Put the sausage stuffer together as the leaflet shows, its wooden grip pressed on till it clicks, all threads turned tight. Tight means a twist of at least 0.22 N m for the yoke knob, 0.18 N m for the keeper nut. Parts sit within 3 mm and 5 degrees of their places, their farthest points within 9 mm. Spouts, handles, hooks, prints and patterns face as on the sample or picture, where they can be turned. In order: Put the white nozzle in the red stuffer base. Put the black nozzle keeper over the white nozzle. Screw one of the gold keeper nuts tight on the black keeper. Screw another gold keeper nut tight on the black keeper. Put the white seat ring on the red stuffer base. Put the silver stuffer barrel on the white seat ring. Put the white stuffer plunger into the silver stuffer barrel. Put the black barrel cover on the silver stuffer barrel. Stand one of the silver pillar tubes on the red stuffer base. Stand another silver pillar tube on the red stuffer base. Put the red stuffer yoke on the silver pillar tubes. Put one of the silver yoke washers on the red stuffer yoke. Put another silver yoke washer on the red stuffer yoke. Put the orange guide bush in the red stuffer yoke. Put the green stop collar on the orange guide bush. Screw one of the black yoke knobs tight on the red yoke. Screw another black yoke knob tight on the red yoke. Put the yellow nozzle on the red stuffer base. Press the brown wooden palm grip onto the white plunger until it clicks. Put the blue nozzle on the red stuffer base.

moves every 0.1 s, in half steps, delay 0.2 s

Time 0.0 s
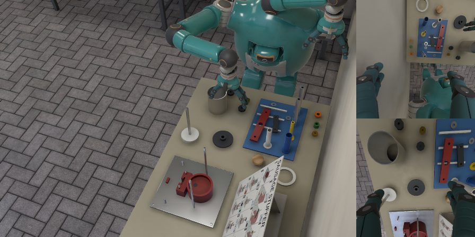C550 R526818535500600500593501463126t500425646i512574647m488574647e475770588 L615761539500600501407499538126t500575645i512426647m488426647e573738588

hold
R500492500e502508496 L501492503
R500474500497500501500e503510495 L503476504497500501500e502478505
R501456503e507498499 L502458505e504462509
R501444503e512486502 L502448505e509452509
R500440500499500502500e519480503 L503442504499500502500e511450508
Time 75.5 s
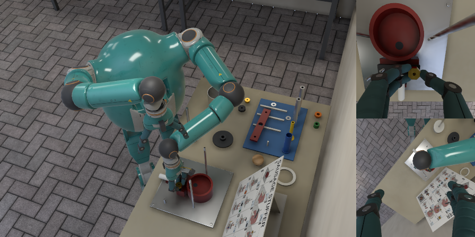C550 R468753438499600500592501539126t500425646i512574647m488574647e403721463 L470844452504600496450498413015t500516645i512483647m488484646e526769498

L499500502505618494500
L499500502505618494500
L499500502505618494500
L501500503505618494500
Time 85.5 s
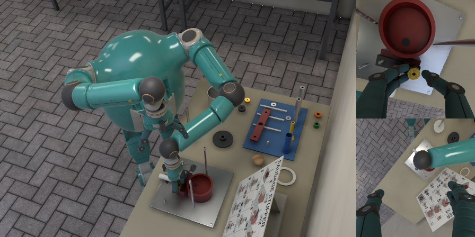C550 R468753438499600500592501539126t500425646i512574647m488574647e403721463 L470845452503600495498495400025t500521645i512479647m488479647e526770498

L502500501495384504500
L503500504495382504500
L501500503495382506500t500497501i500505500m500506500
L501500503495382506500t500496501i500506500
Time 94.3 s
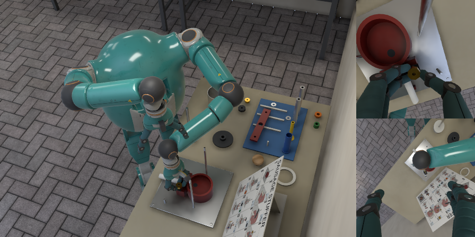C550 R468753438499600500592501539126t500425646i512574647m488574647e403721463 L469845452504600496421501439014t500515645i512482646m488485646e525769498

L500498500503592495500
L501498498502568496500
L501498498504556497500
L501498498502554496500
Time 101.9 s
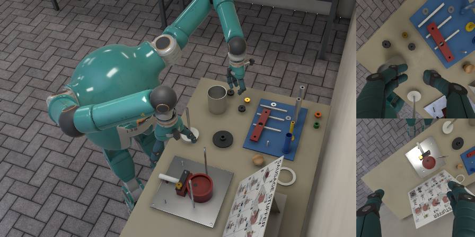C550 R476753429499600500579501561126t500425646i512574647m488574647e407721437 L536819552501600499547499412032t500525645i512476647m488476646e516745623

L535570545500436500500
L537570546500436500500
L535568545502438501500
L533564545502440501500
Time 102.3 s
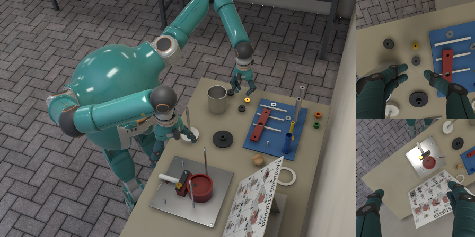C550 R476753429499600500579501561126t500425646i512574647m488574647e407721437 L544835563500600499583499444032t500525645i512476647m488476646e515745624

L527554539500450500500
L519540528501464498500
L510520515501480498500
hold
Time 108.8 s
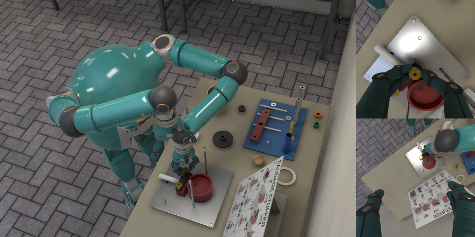C550 R476753429499600500579501561126t500425646i512574647m488574647e407721436 L477843468498600500595502531016t500518645i512485646m488484646e531762517

L500500500
hold
hold
hold
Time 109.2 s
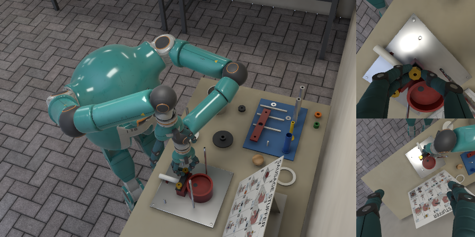C550 R476753429499600500579501561126t500425646i512574647m488574647e407721436 L477844469498600500595502531016t500518645i512485646m488484646e531763517

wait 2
L500500500502548492500
L498500499504598484500
L499500497505616487500t500489496m500510497
L499500497506616497500i500509497m500509497e491492491
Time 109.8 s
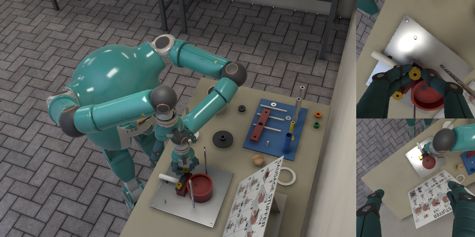C550 R476753429499600500579501561126t500425646i512574647m488574647e407721436 L477844469502600501600498506016t500518645i512485646m488484646e530762516

L501500498509616500500
L499500497509616500500
L499500497507614499500
L498500499506616501500t500489496m500508498
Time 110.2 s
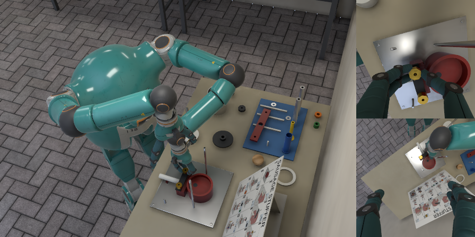C550 R476753429499600500579501561126t500425646i512574647m488574647e407721437 L477844468506600501568497427016t500518645i512485646m488484646e528761514

L498500499508616502500e498494499
L498502499509616500500
L498502499509616500500
L497500501508616502500
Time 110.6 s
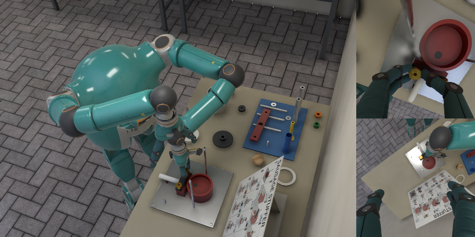C550 R476753429499600500579501561126t500425646i512574647m488574647e407721437 L477844468506600501488501401016t500518645i512485647m488484646e527761513

L497500501508616502500
L497502501507616499500e497494496
L499502502507616499500
L499500502509616500500
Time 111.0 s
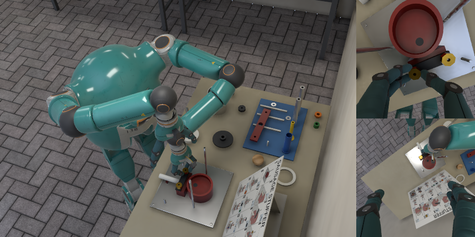C550 R476753429499600500579501561126t500425646i512574647m488574647e407721436 L477844468506600501416505446016t500517645i512485647m488483647e527761513

L499500502509616500500
L499502502508616502500e500496500
L501500503508616502500
L502500501509616500500
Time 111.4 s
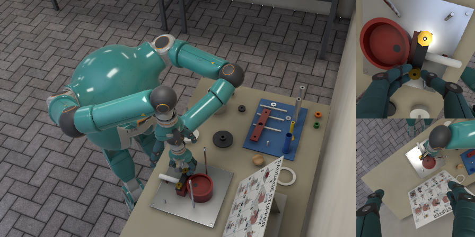C550 R476753429499600500579501561126t500425646i512574647m488574647e407721436 L476844468506600500405506530016t500517645i512485647m488483647e527760513

L500502500509616500500
L502502501509616500500
L502500501509616500500e497494501
L502502501508616502500t500493497i500507497m500507497
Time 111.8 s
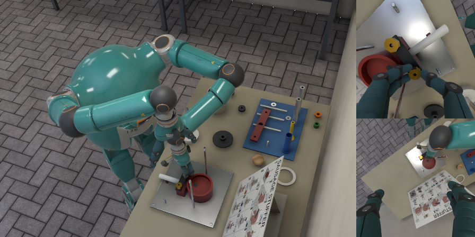C550 R476753429499600500579501561126t500425646i512574647m488574647e407721436 L477844469506600501462502592016t500517645i512485646m488483647e527760513

L500502500508618502500t500497499i500502499m500502499
L500502500507608499500t500501500i500499500m500499500
L500500500504568500500t500501500i500498501m500497501
L500500500t500502499i500497500m500497500
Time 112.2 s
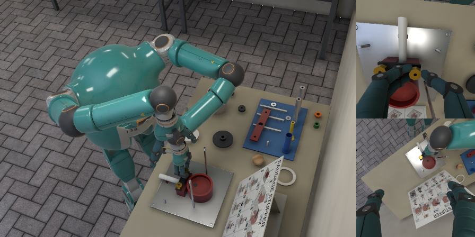C550 R476753429499600500579501561126t500425646i512574647m488574647e407721437 L477844469506600501546497589018t500519645i512485646m488483646e527760514

L500500500500504500500t500501500i500498500
Lt500501500m500498500
L500500500500492500500
L500500500498450499500t500499500i500498500e499494497
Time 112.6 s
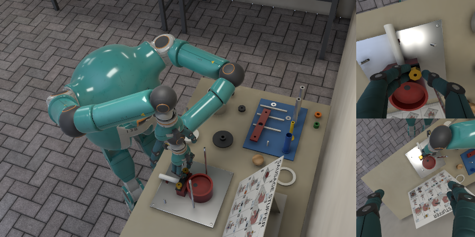C550 R476753429499600500579501561126t500425646i512574647m488574647e407721437 L477844469506600500563496577023t500521645i512482646m488481647e527760514

L500498500494406499500t500500501
L498498499491388500500i500498500
L498498499491386500500t500501500
L500502500492384498500e498498499
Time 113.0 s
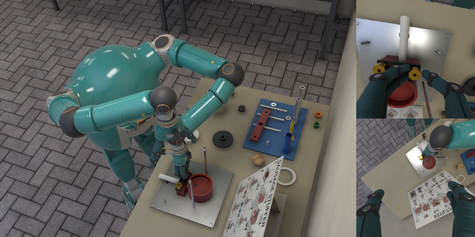C550 R476753429499600500579501561126t500425646i512574647m488574647e407721436 L477844469506600501521498598024t500521646i512481646m488480647e527760513

L500500500492384498500
L498500499491384500500
L498502499491382500500e500500500
L501500498493384501500
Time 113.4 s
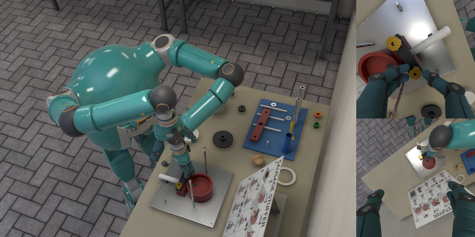C550 R476753429499600500579501561126t500425646i512574647m488574647e407721437 L476844469507600500438504579025t500522645i512480647m488480647e527760513

L499498497493384501500
L500500500492384498500
L500502500492384498500e499498497
L500500500491384500500
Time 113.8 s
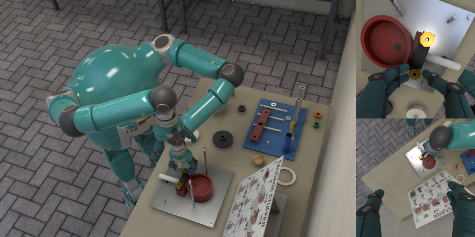C550 R476753429499600500579501561126t500425646i512574647m488574647e407721437 L476844468506600501400506502025t500522645i512480647m488480647e527760513

L501500498491382500500
L501500498492384498500
L500500500494384499500e498498499
L500500500491384500500
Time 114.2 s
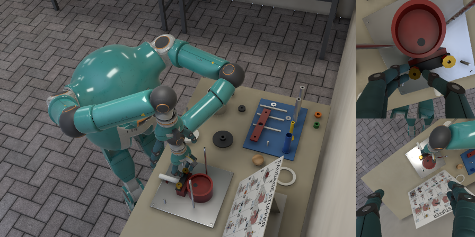C550 R476753429499600500579501561126t500425646i512574647m488574647e407721436 L477844468506600500435504424025t500522645i512480647m488480647e527760513

L503500499491384500500
L502502501493384501500
L502500501492384498500e500498500
L502498501492384498500
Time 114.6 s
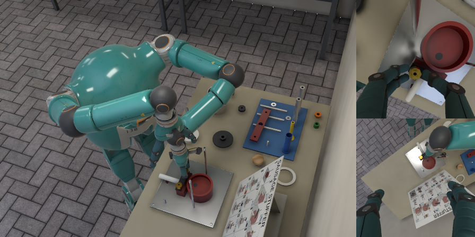C550 R476753429499600500579501561126t500425646i512574647m488574647e407721437 L477844468506600501517499401025t500522645i512480647m488480647e527761513

L500498500491384500500
L499500502493382501500
L502500501493384501500t500496500i500504500m500505500e500498500
L502500501492384498500i500505500
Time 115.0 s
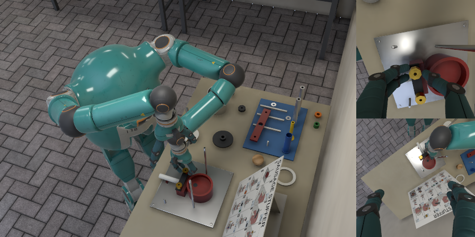C550 R476753429499600500579501561126t500425646i512574647m488574647e407721437 L477844468506600500587495450025t500522645i512480647m488480647e528761514

L499500502492392498500t500496500i500505500m500506500
L497500501496432500500t500499500i500501500m500501500
Lt500495498i500502499m500505498
L500500500500496500500t500490497i500505498m500508497
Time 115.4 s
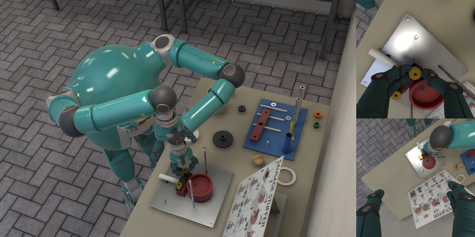C550 R476753429499600500579501561126t500425646i512574647m488574647e407721436 L477844469506600501596494529019t500519646i512484647m488483647e528761514

Lt500488495i500508497m500510496
L500500500
L500500500500508500500t500488496m500510497
L500500500503550499500i500508498
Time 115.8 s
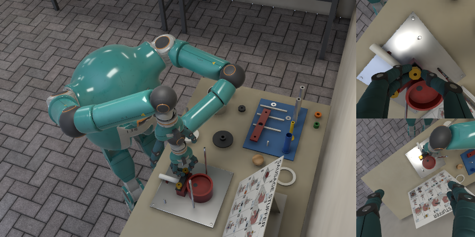C550 R476753429499600500579501561126t500425646i512574647m488574647e407721436 L477844469506600501594494533016t500518645i512485646m488484647e528762514

L500500500506594501500
L499500497509614500500e496494498
L499500497509618500500
L498500499509618500500
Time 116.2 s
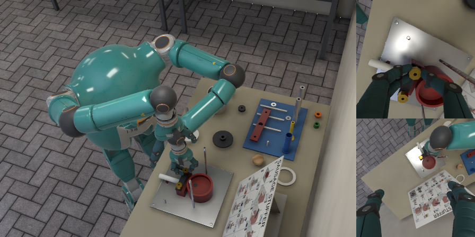C550 R476753429499600500579501561126t500425646i512574647m488574647e407721436 L477844468506600500599494487016t500517645i512485646m488484647e528762514

L498500499508616502500
L498500499508618502500e499494497
L498500499509618500500
L498500499509618500500
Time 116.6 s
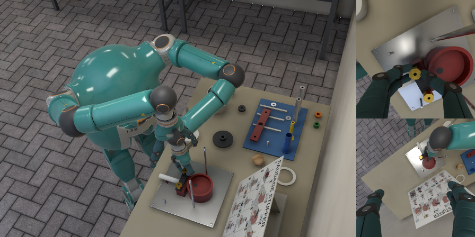C550 R476753429499600500579501561126t500425646i512574647m488574647e407721437 L477844468506600501552498415016t500517645i512485647m488484647e528761514

L498500499509618500500
L497500501508618502500
L497500501508618502500e498494499
L499502502509618500500
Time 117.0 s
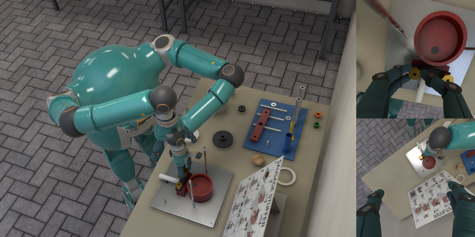C550 R476753429499600500579501561126t500425646i512574647m488574647e407721436 L477844468506600501466503406015t500517645i512484647m488484647e527761513

L499500502507618499500
L499500502509618500500
L499500502509618500500
L499500502509620500500e498494499
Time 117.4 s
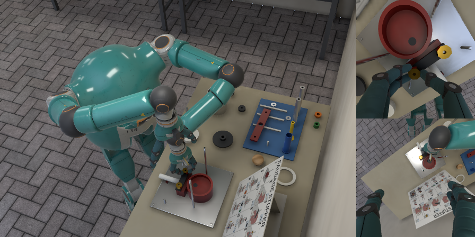C550 R476753429499600500579501561126t500425646i512574647m488574647e407721436 L476844468506600500406506467015t500516645i512484647m488484647e527760513

L501500503508618502500t500491496i500509496m500511495
L502500501508618502500
L502500501509618500500
L500500500507618499500e496494498
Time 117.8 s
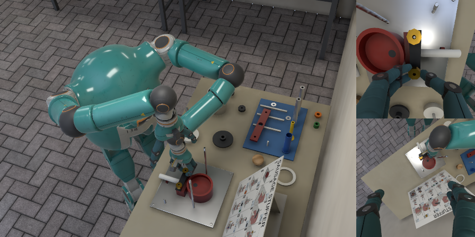C550 R476753429499600500579501561126t500425646i512574647m488574647e407721437 L476844469506600501415505553015t500516645i512484647m488484647e527760513

L500500500507618499500
L500500500509618500500
L500500500509618500500t500492498i500506498m500508498
L500500500508618502500t500497499i500502499m500502499
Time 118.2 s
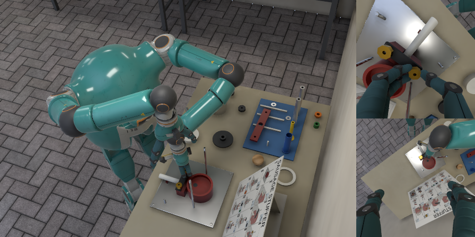C550 R476753429499600500579501561126t500425646i512574647m488574647e407721437 L477844469507600500488500599015t500517645i512485646m488484647e527759513

L500500500508610502500t500501500i500499500m500499500e500494500
L500500500504568500500t500502500i500498500m500498500
L500500500503524499500t500502500i500497500m500497500
hold
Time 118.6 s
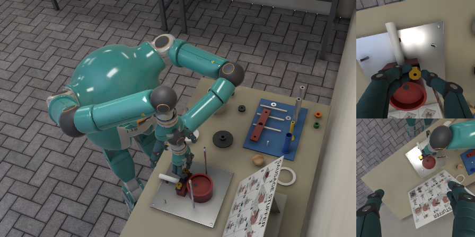C550 R476753429499600500579501561126t500425646i512574647m488574647e407721437 L477844469506600501564496577018t500519645i512484646m488483647e527759513

L500500500500500500500
L500500500498492499500i500498500m500498499
L500500500496450500500i500498500m500498500
L500500500494406499500t500501500m500499500
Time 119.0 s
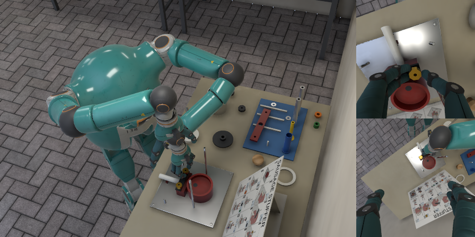C550 R476753429499600500579501561126t500425646i512574647m488574647e407721437 L477844469506600501567495574022t500520645i512482646m488481647e527759513

L500500500491386500500
L498500499491384500500e500498500
L498500499491382500500
L498500499492382498500
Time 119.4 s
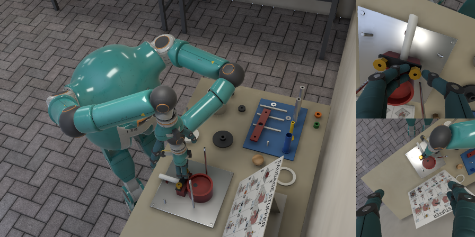C550 R476753429499600500579501561126t500425646i512574647m488574647e407721437 L477844469506600500505499600024t500521645i512480646m488479647e527760513

L498500499493382501500
L500500500491382500500e500498500
L500500500492382498500
L498500499491384500500
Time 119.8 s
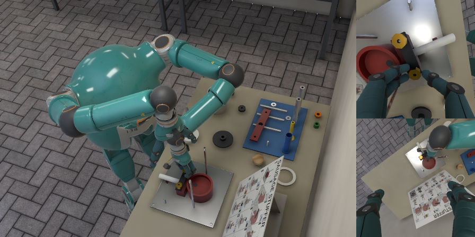C550 R476753429499600500579501561126t500425646i512574647m488574647e407721436 L476844468506600501425504566025t500521645i512480646m488479647e527760513

L501500498491382500500
L503500499491382500500e498498499
L501502498491382500500
L500500500493382501500
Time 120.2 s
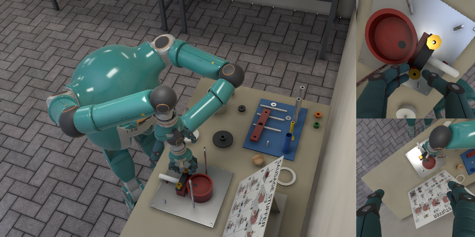C550 R476753429499600500579501561126t500425646i512574647m488574647e407721436 L476844468506600500402506484025t500521645i512480646m488479647e527761513

L500500500494382499500
L501500498492382498500e498498499
L501500498491382500500
L502500501491382500500
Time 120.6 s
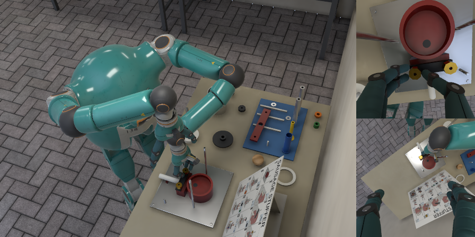C550 R476753429499600500579501561126t500425646i512574647m488574647e407721436 L477844468506600501451504413025t500521645i512480646m488479647e527761513

L501502503494382499500
L502500501492384498500e499498497
L500498500491384500500
L500498500491382500500
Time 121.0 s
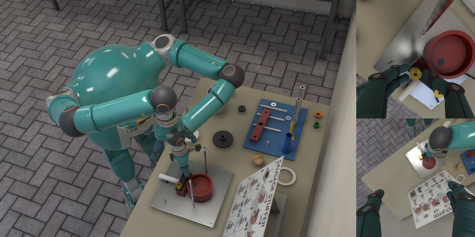C550 R476753429499600500579501561126t500425646i512574647m488574647e407721437 L477844468506600501537499407025t500521645i512480646m488479647e528762514

L502500501492382498500e500500500
L502502501492382498500t500496500i500503500m500504500
L500500500491382500500t500495500i500504500m500505500
L499500502493390501500t500495500i500504500m500505500e501500503
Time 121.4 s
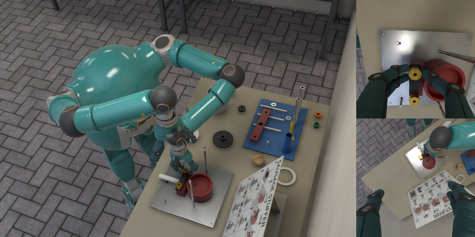C550 R476753429499600500579501561126t500425646i512574647m488574647e407721436 L477844468507600501595494470024t500521645i512480646m488479647e528762514

L499500502496432500500t500501500i500504500m500505500
L500500500498476499500t500499499i500499500m500501499
Lt500494498i500502499m500504498
L500500500t500489496i500505498m500506497
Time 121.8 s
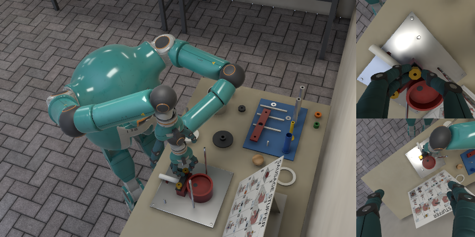C550 R476753429499600500579501561126t500425646i512574647m488574647e407721437 L477844469506600501594494532019t500519646i512484646m488484647e528762514

L500500500500508500500t500487495i500508497m500509497
L498498499504550502500
L498498499506594501500m500509497
L499500497508614502500
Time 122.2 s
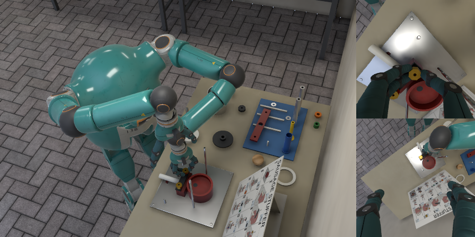C550 R476753429499600500579501561126t500425646i512574647m488574647e407721437 L477844469506600501596494526016t500517645i512484646m488484646e528762514

L499500497509618500500
L498498499507618499500e497492496
L498498499509618500500
L498500499509618500500
